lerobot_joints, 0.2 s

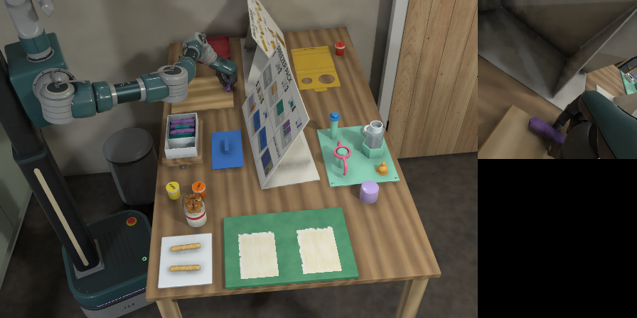R joints 78 -1 -95 60 45 -79 92, 661 104 825, 0 1 -100, 92 -39 -1, 5, tips 15 32 124, 16 61 125, 7 44 70, -10 40 63, -21 39 56. Torso joints 651. Base. Camera 161 -1414 1995, 22 67 -71, 92 -39 -8
{"j1.pos": 78.3, "j2.pos": -0.8, "j3.pos": -95.1, "j4.pos": 60.3, "j5.pos": 44.8, "j6.pos": -78.6, "j7.pos": 92.4, "grip.pos": 6, "thumb_x.pos": 15.2, "thumb_y.pos": 31.9, "thumb_z.pos": 123.8, "index_x.pos": 15.6, "index_y.pos": 60.6, "index_z.pos": 125.2, "middle_x.pos": 6.7, "middle_y.pos": 44.2, "middle_z.pos": 70.5, "ring_x.pos": -9.6, "ring_y.pos": 40.1, "ring_z.pos": 62.6, "little_x.pos": -20.7, "little_y.pos": 39.0, "little_z.pos": 56.4, "t1.pos": 651.0, "forward.pos": 0.0, "left.pos": 0.0, "turn_left.pos": 0.0}

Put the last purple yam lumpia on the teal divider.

{"j1.pos": 78.4, "j2.pos": -0.7, "j3.pos": -95.0, "j4.pos": 60.5, "j5.pos": 44.9, "j6.pos": -78.7, "j7.pos": 92.4, "grip.pos": 0, "thumb_x.pos": 15.9, "thumb_y.pos": 38.9, "thumb_z.pos": 121.7, "index_x.pos": 16.5, "index_y.pos": 54.8, "index_z.pos": 123.5, "middle_x.pos": 6.7, "middle_y.pos": 44.2, "middle_z.pos": 68.2, "ring_x.pos": -9.6, "ring_y.pos": 40.0, "ring_z.pos": 59.9, "little_x.pos": -20.8, "little_y.pos": 39.0, "little_z.pos": 54.8, "t1.pos": 651.1, "forward.pos": 0.0, "left.pos": 0.0, "turn_left.pos": 0.0}
